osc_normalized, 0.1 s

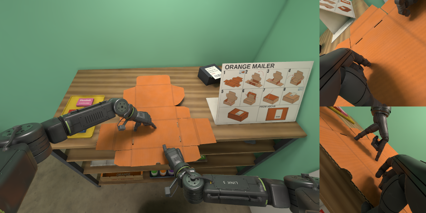R 377 -49 -2, 40 14 -91, 85 31 42, 32, tips 13 9 91, 13 70 92, 5 37 63, -8 34 55, -18 33 50. L 520 47 11, 1 -1 -100, -11 99 -1, 62, tips 12 11 103, 13 -89 104, 5 -37 62, -9 -33 56, -17 -32 50. Base. Head -3 49. Camera 130 -4 631, 65 -3 -76, -5 -100 0

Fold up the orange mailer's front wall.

[0.000, 0.000, 0.000, 0.000, 0.000, 0.000, 0.21, 0.000, 0.000, 0.000, 0.000, 0.000, 0.000, 0.000, 0.000, 0.000, 0.000, 0.000, 0.000, 0.000, 0.000, 0.000, 0.000, 0.000, 0.000, 0.000, 0.000, 0.000, -0.49, 0.000, 0.000, 0.000, 0.000, 0.000, 0.000, 0.000, 0.000, 0.000, 0.000, 0.000, 0.000, 0.000, 0.000, 0.000, 0.000, 0.000, 0.000, 0.000, 0.000]
